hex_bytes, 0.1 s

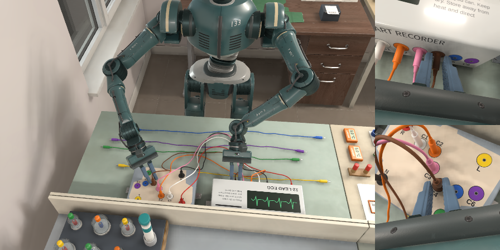R -183 1083 706, 36 77 -53, -83 0 -56, 18. L 144 1100 696, -9 64 -77, -99 1 12, 18. Base. Camera 1145, -3 74 67, 100 4 0

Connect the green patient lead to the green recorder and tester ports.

8138037CC800800800D6F7FD7FA7D3800800800D59800800800
